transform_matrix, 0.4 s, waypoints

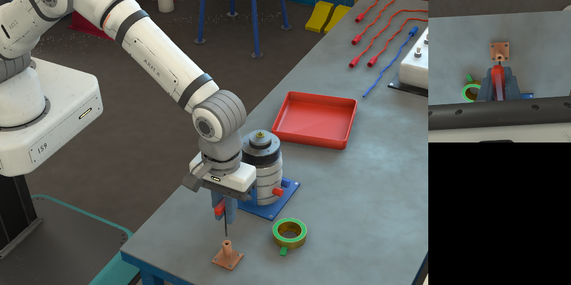R 706 -102 123, -1 0 -100, -100 -2 1, 13. Camera 1184 -835 971, -44 66 -61, 86 51 -6
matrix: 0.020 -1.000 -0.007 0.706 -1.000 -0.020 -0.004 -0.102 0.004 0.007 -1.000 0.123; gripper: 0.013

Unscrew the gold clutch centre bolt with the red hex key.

matrix: -0.015 -1.000 -0.007 0.706 -1.000 0.016 -0.004 -0.102 0.004 0.007 -1.000 0.071; gripper: 0.000
